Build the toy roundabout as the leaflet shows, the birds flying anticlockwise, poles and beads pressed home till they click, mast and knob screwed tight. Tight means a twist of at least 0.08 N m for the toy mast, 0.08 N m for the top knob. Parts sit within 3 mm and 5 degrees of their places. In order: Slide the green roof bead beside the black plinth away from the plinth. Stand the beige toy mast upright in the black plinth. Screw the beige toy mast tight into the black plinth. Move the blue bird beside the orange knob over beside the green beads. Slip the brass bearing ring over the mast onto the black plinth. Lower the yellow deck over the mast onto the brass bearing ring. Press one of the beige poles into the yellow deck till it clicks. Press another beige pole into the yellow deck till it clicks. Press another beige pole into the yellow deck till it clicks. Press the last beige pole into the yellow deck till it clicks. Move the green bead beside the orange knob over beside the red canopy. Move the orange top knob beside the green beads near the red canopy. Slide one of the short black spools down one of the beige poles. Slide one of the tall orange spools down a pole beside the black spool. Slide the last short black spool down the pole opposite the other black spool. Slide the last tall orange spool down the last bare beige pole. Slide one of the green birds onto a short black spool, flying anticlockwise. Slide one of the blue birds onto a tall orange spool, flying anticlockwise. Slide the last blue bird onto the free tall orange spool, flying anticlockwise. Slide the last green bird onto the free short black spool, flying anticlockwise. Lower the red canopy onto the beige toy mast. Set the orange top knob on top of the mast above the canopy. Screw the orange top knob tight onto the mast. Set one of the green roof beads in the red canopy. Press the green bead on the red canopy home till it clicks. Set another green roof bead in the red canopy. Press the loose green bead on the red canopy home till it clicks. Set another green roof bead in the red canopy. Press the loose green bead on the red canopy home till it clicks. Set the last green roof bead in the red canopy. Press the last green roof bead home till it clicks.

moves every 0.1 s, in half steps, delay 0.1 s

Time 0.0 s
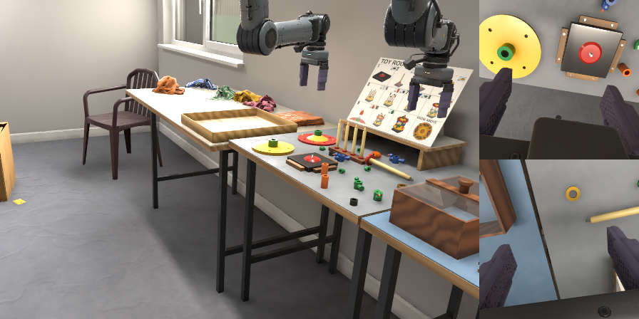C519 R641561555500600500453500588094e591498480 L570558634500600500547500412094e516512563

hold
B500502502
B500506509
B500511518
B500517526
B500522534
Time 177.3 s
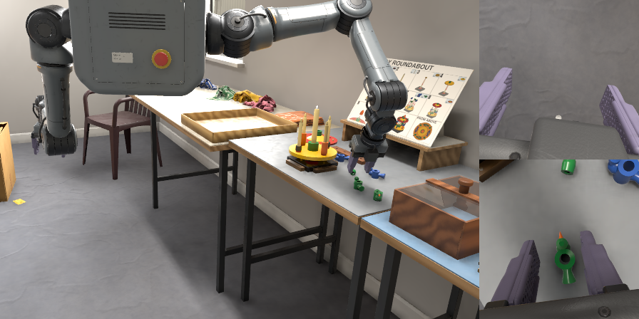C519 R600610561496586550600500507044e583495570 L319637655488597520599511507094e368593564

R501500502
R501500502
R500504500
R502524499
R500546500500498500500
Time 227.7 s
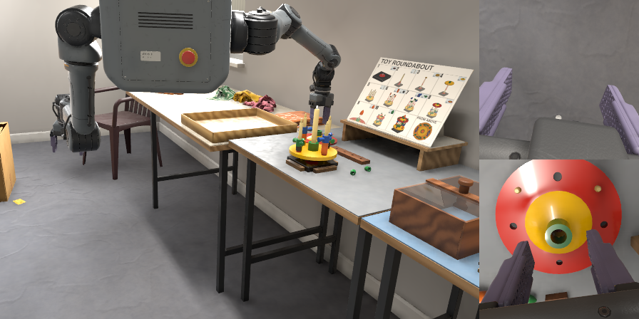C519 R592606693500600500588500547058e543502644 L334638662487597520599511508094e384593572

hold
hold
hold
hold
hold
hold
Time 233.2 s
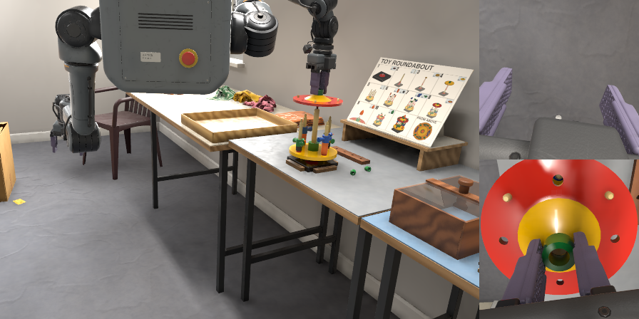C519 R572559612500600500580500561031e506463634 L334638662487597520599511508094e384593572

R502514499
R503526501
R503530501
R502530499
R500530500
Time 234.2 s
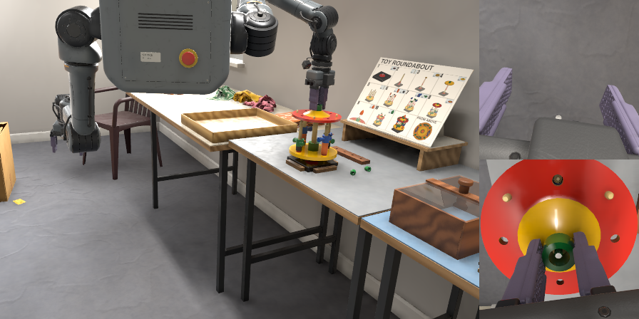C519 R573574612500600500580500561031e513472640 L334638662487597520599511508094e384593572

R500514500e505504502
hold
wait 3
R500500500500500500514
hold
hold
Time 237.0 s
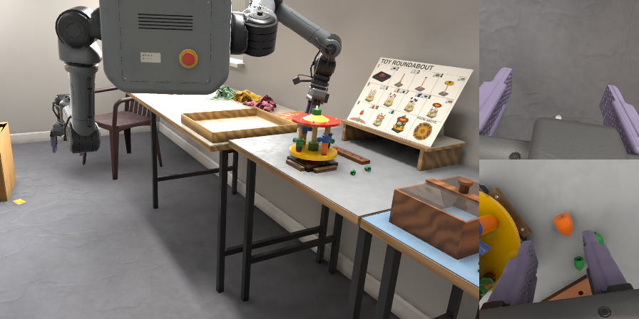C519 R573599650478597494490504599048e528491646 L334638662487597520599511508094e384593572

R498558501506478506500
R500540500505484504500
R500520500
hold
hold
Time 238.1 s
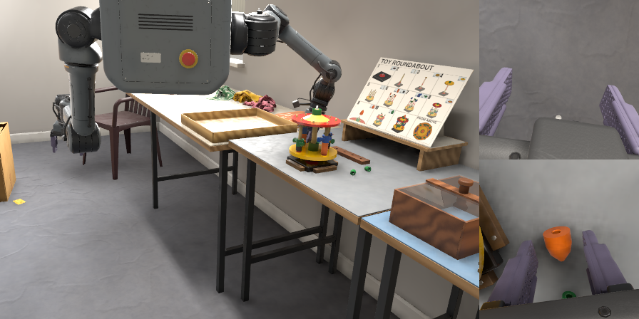C519 R571618650475597494476500597048e532503647 L334638662487597520599511508094e384593572

R498522501
hold
R500500500
R500500500500500500460
R500500500500500500460
R500500500500500500460
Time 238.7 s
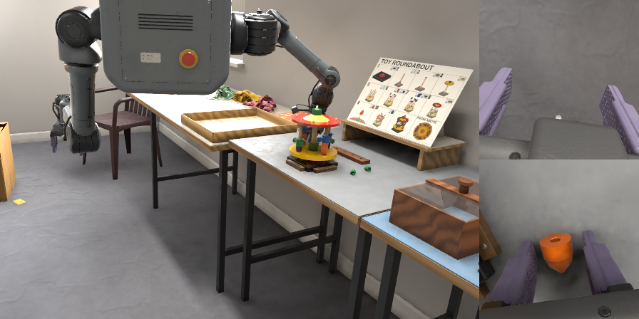C519 R571622650475597494476500597048e533507647 L334638662487597520599511508094e384593572

hold
hold
R500500500500500500467
hold
hold
R500494500
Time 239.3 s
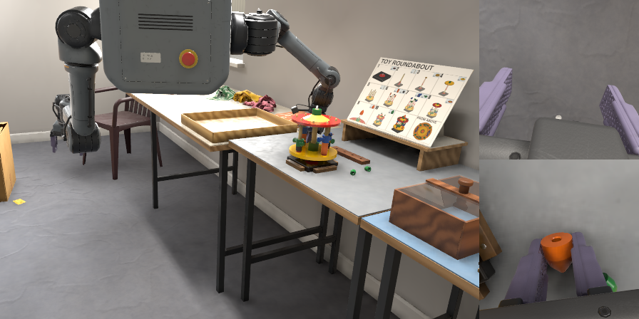C519 R571622650475597494476500597028e533507647 L334638662487597520599511508094e384593572

R504470498495504498500
R504444495490508498500e490454498
R510434493483514498500
R515436490475520495500
R516446487471522493500
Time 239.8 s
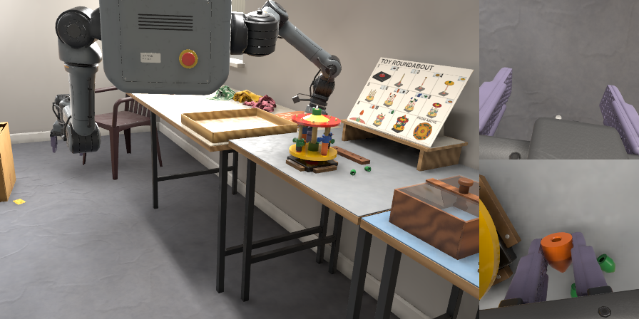C519 R573610649476596487484510598028e531499647 L334638662487597520599511508094e384594572

R516456487471522493500
R516460487472522490500
R518458486472524490500
R518458486472522490500
R518460486471522488500
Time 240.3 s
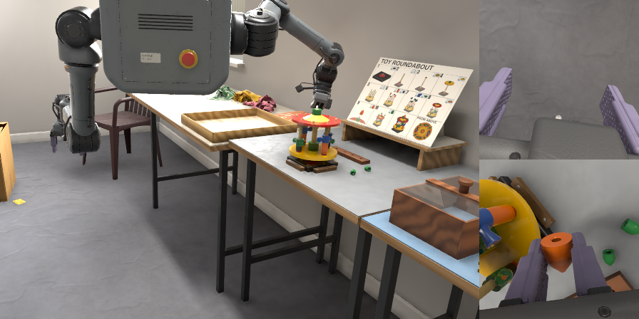C519 R578596645479591464510538592028e533492645 L334638662487597520599511508094e384594572

R517460489472522486500
R517458489474520485500
R516458487474520485500
R516458487474520485500
R516458487473520483500
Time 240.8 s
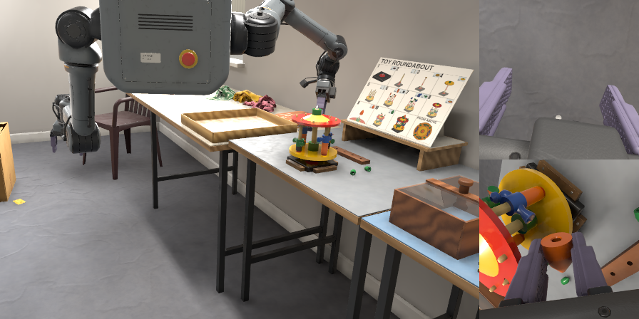C519 R582585641483582446534557575028e537488643 L334638662487597520599511508094e384594572

R516458487473518483500
R515460485474518480500
R514462484474518480500
R514462484474516480500
R515464481474516480500
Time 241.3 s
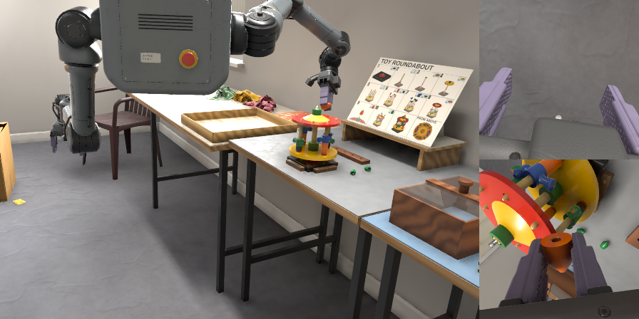C519 R586575638486571431554564554028e542485641 L334638662487597520599511508094e384594572

R514468479474516477500
R512470476473514476500
R508474473474512477500
R505478468476512476500
R503486462475512475500
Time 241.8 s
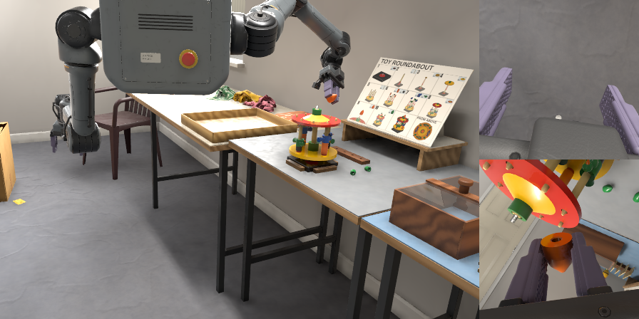C519 R589566630489553416576559528028e545483639 L334638662487597520599511508094e384594572

R499490460474510473500
R493494461474508473500
R486494465475508475500
R480496467475508475500
R478494471476506472500
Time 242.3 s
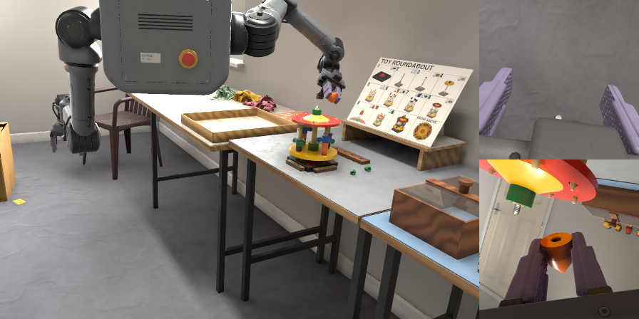C519 R587564620492534406590542508028e536488644 L334638662487597520599511508094e384593572

R474494473476506472500
R470494473476504472500
R466496475476504472500
R465496478476502472500
R467494481477500474500
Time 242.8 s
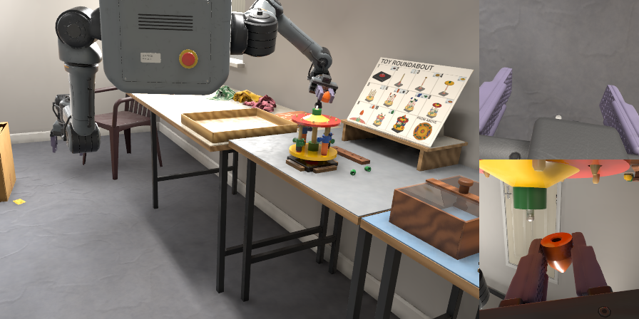C519 R579563613495516401598519498028e526493647 L334638662487597520599511508094e384594572

R469494485480500475500
R476496488485500481500
R484498491489500488500
R491498496494500494500
hold
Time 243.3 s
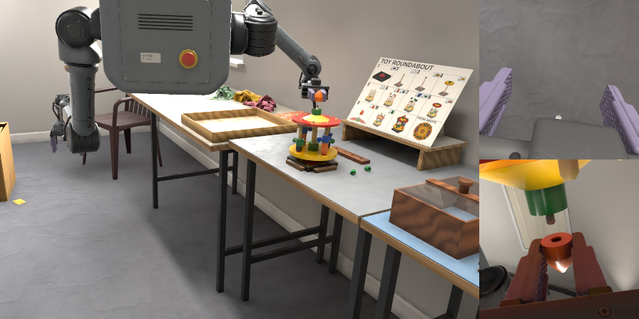C519 R573562610497501400600500497028e518498648 L334638662487597520599511508094e384594572

hold
hold
R502516499
R502528499503500501500
R500530500
R500526500
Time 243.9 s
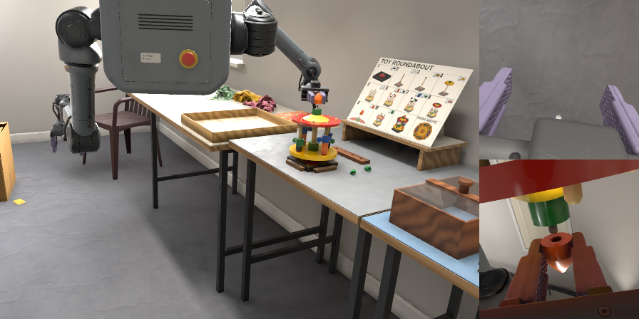C519 R573565609497502400600500497028e519499648 L334638662487597520599511508094e384594572

R500516500
hold
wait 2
R500502500
R500500500502500499514
hold
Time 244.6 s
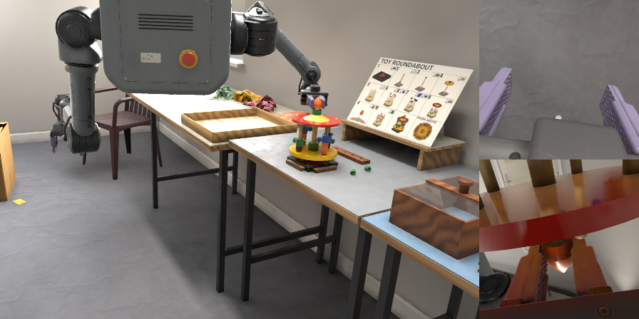C519 R573568609496502400600500496028e520501648 L334638662487597520599511508094e384594572

hold
hold
hold
hold
R501498506
R501492531504500503500
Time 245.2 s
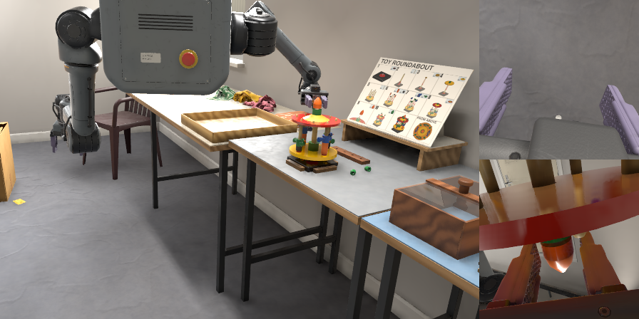C519 R573567610496503400600500496042e521500648 L334638662487597520599511508094e384594572

R501486554509500504500
R502486546519498506500
R502490524530498509503
R500496504536498512500
R499500494536498512500
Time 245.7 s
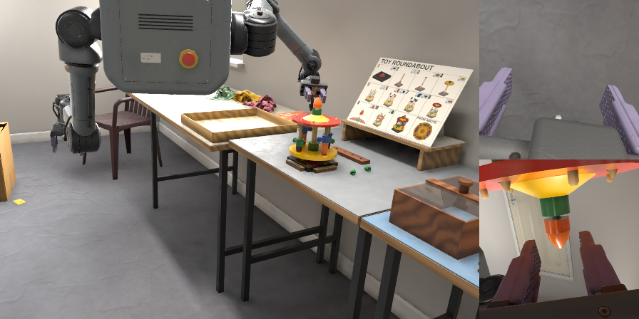C519 R573565619497523403600508499042e522489646 L334637662487597520599511508094e384593572

R500500491535496511500
R500498491535494511500
R500498491535494511500
R500498491535494511500e467466488
R500498491535492511500
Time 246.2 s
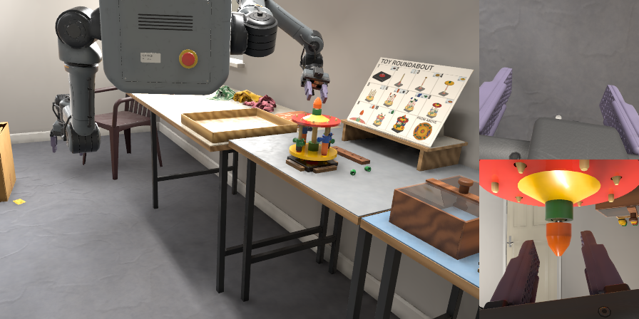C519 R573564616497554416598518508045e512480643 L334637662487597520599511508094e384593572

R499498494537492510503
R499498494536492508500
R501496493534490509504
R499496494534490509500
R499496494535490506500
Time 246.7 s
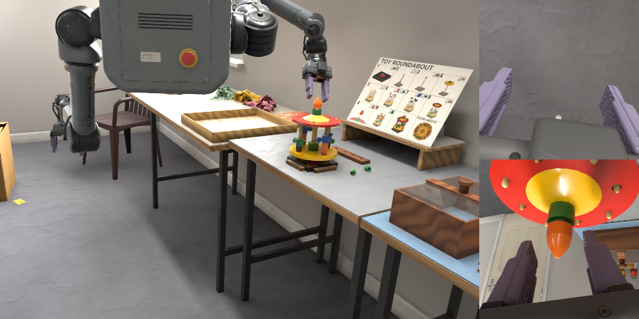C519 R573564614498579439595521524049e505472639 L334638662487597520599511508094e384593572

R500494496535488506500
R500494496534488504500
R500494496536488503500e497464477
R500494496536488503503
R500494496534488504500
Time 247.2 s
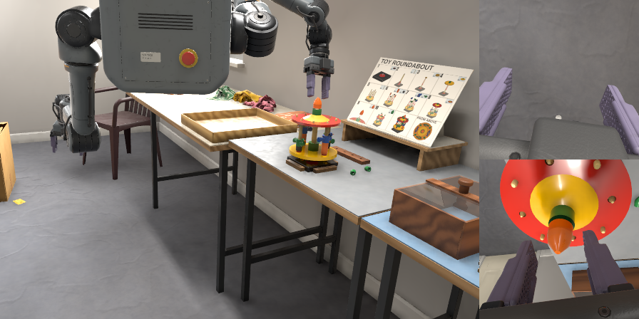C519 R573562613499594465591515539049e502465635 L334638662487597520599511508094e384593572

R500494496533488503504
R500492496532488501500
R498492496530488500500
R499494498522490499500
R499496498515494499500
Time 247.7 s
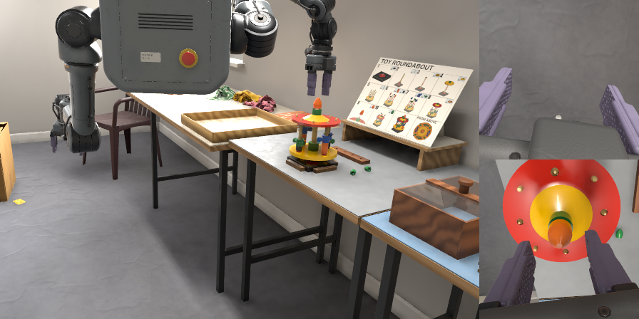C519 R573560612500600496585502553053e506456628 L334638662488597520599511508094e384593572

R500498500509498500500
R500500500
hold
hold
R500524500500500500497e515508508
R502548499500500500488e527518517
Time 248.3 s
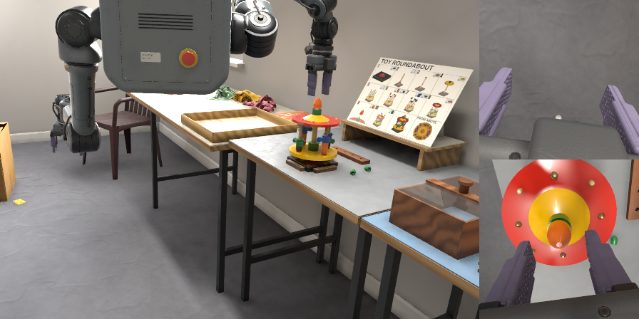C519 R573561612500600500584500554053e509455628 L334638662487597520599511508094e384593572

R501548497
R500534500
R500518500
R500506500
hold
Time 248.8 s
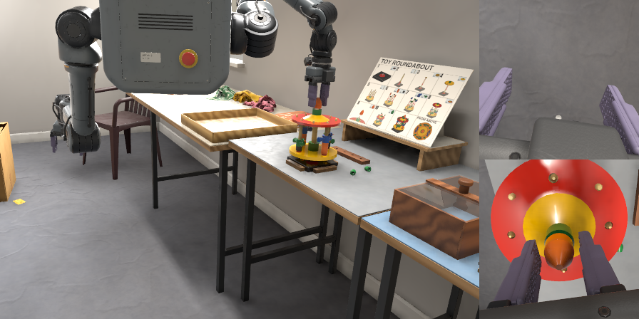C519 R573570612500600500584500554041e513459632 L334637662487597520599511508094e384593572

R500500500500500500482
hold
hold
hold
R500500500500506500500
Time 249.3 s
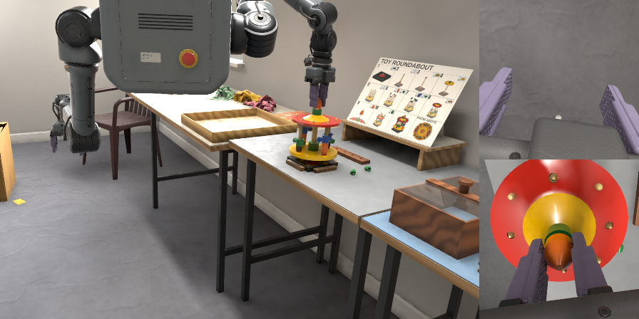C519 R573570612500600500584500554028e513459632 L334638662487597520599511508094e384593572

R500500500500544500500
R500500500500584500500
R500500500500602500500e506488490
R500500500500606500500
R500500500500606500500
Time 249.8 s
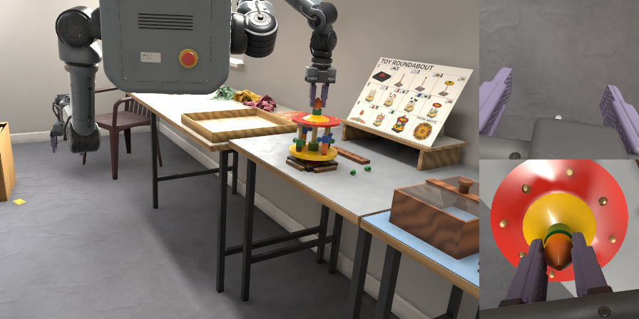C519 R573570612500600500599500484028e514457630 L334638662487597520599511508094e384593572

R500500500500604500500e504488491
R500500500500604500500
R500500500500606500500
R500500500500606500500e506488490
R500500500500606500500
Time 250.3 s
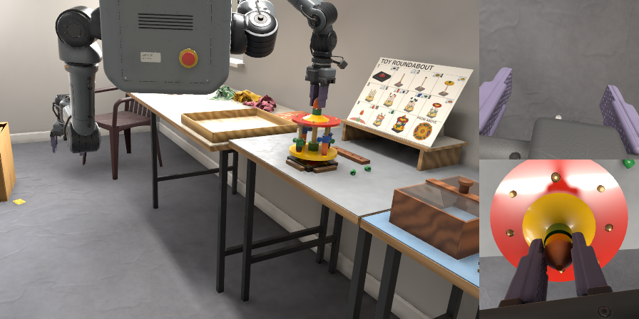C519 R573570612500600500540500408028e515455628 L334638662487597520599511508094e384593572

R498500501500606500500
R498500501500606500500e505490488
R500500500500604500500
R500500500500604500500
R498500501500606500500e506488490
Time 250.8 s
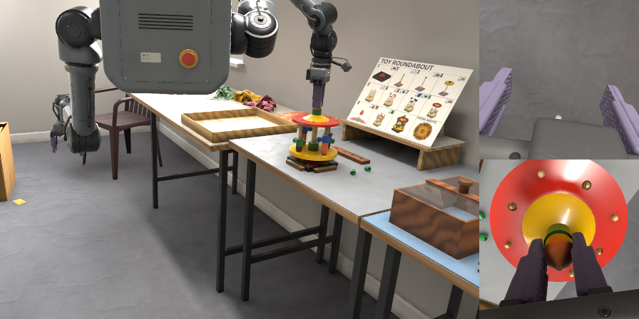C519 R573570612500600500445500416028e516452626 L334638662487597520599511508094e384593572

R498500501500606500500
R500500500500606500500
R500500500500606500500e507488487
R499500503500606500500
R501500502500598500500
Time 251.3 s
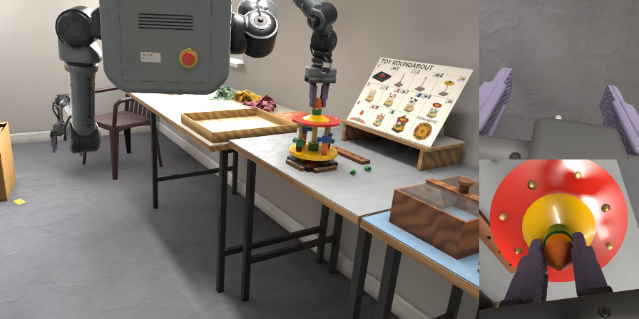C519 R573570612500600500400500492028e518450623 L334638662487597520599511508094e384593572

R501500502500560500500
R501500502502522499500
hold
hold
R500500500500500500513
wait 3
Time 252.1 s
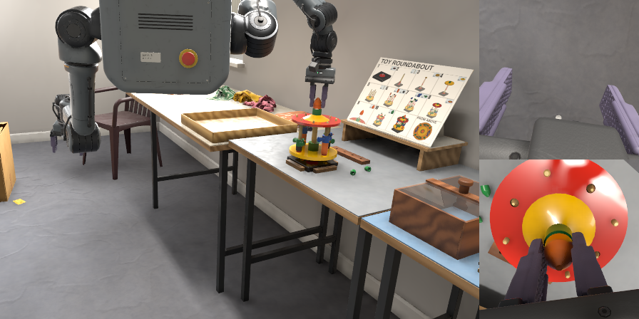C519 R573570612500600500404500529028e518449622 L334638662487597520599511508094e384593572

hold
hold
R500500500500492500500
R500500500500454500500
R500500500500414500500e496506505
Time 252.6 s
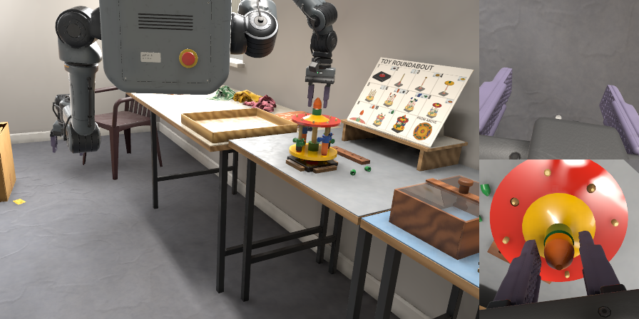C519 R573570612500600500402500522041e518449623 L334638662487597520599511508094e384593572

R500500500500396500500
R500500500500394500500
R500500500500394500500e494508510
R501500502500392500500
R501500502500392500500
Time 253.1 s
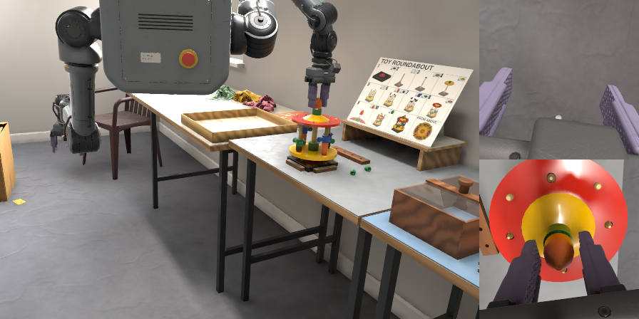C519 R573570612500600500427500432041e517452625 L334637662487597520599511508094e384593572

R500500500500392500500e496508509
R499500498500394500500
R500500500500394500500
R500500500500392500500e495510507
R500500500500392500500
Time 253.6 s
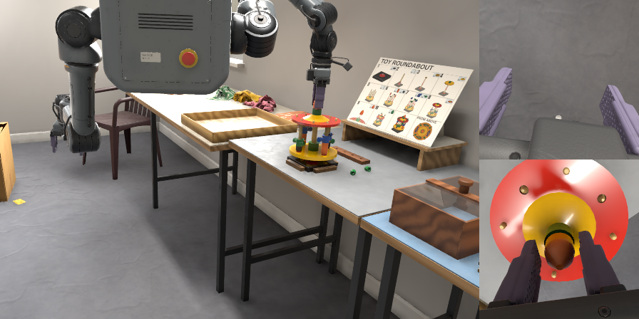C519 R573570612500600500520500402041e515454628 L334638662487597520599511508094e384593572

R500500500500394500500
R500500500500394500500e499508507
R500500500501394502500
R500500500501392502500
R500500500500392500500e495510507
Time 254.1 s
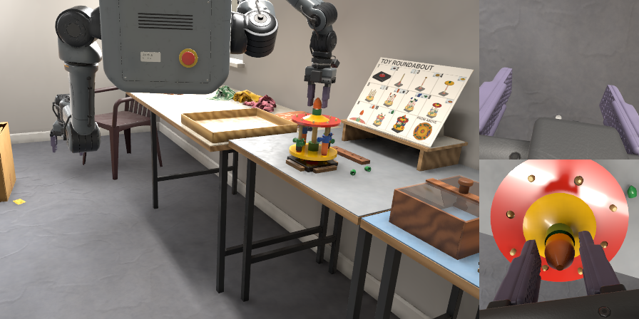C519 R573570612500600500594500465041e514457631 L334638662487597520599511508094e384593572

R498500501500392500500
R500500500500394500500
R502500499500394500500e497510506
R500500500500392500500
R500500500500392500500
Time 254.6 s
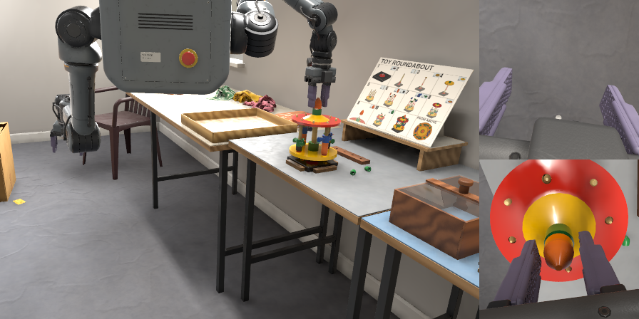C519 R573570612500600500579500561041e513460633 L334638662487597520599511508094e384593572

R500500500500394500500e500508504
R500500500501394502500
R500500500500394500500
R500500500500400500500e497510506
R498500501500438500500
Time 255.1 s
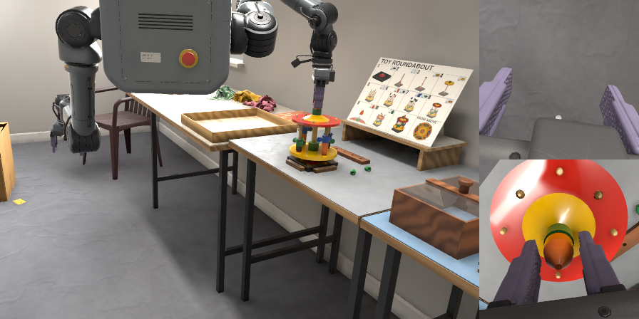C519 R573570612500600500490500600041e512463634 L334638662487597520599511508094e384593572

R500500500500478500500
hold
R502500499500500500482
hold
hold
hold
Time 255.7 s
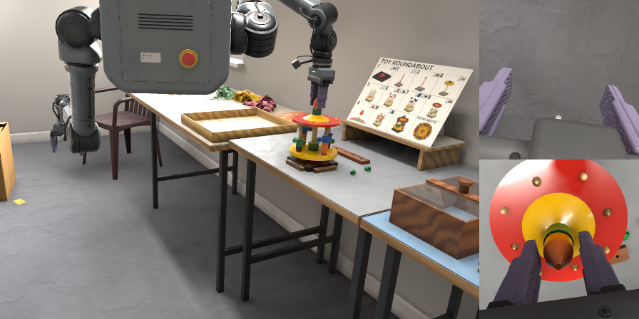C519 R573570612500600500472500596041e512463635 L334638662487597520599511508094e384593572

hold
hold
R498500501500508500500
R498500501500546500494
R498500501500586500500e503490494
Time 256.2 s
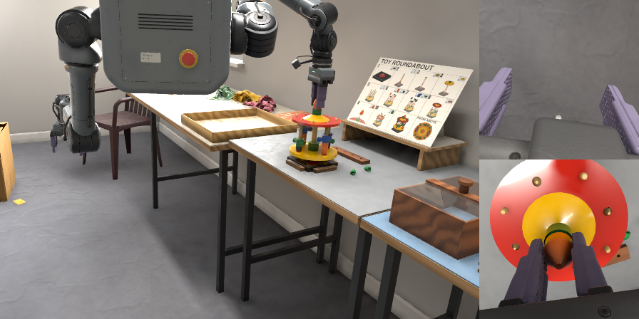C519 R573570612500600500474500597028e512463635 L334638662487597520599511508094e384593572

R498500501500602500500
R498500501500606500500
R498500501500608500500e505488488
R498500501501608502500
R498500501501606502500
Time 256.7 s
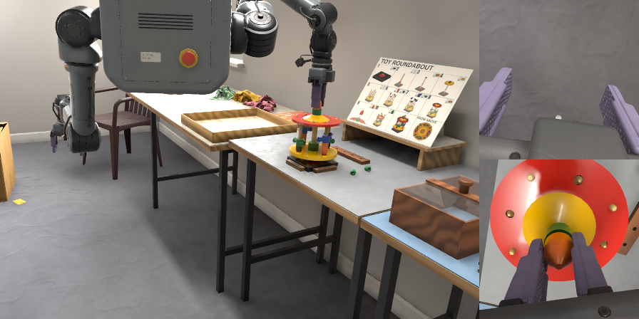C519 R573570612500600500569500572028e513460632 L334638662487597520599511508094e384593572

R498500501500606500500e505490493
R499500503500608500500
R499500503500608500500
R501500502500608500500e505488488
R501500502500606500500
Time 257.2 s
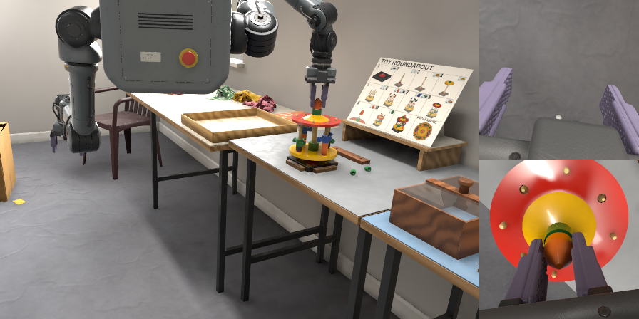C519 R573570612500600500599500489028e514458631 L334638662487597520599511508094e384593572

R501500502500606500500
R501500502502608499500e506488490
R501500502502608499500
R501500502500606500500
R501500502500606500500e506488490
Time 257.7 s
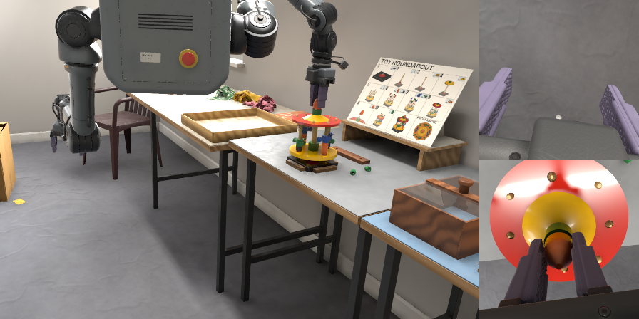C519 R573570612500600500534500406028e515455628 L334638662487597520599511508094e384593572

R501500502500608500500
R500500500500608500500
R500500500500608500500e506488490
R500500500500606500500
R500500500500606500500
